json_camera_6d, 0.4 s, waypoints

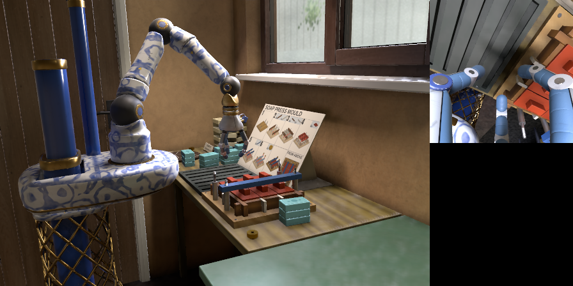R 62 38 1409, 2 97 24, 36 22 -91, 53, tips 0 -34 147, 30 18 147, -29 18 146. Base. Camera 468, -4 -98 -21
{"arm": {"position": [0.062, 0.038, 1.409], "rotation": [0.932, -0.110, 0.347, 0.363, 0.217, -0.906], "gripper": 0.053, "thumb": [0.000, -0.034, 0.147], "index": [0.030, 0.018, 0.147], "middle": [-0.029, 0.018, 0.146]}, "base": [0.000, 0.000, 0.000]}

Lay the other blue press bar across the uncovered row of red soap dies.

{"arm": {"position": [0.062, 0.038, 1.409], "rotation": [0.931, -0.116, 0.345, 0.363, 0.220, -0.906], "gripper": 0.052, "thumb": [0.000, -0.035, 0.147], "index": [0.030, 0.017, 0.147], "middle": [-0.029, 0.018, 0.146]}, "base": [-0.003, 0.090, 0.000]}
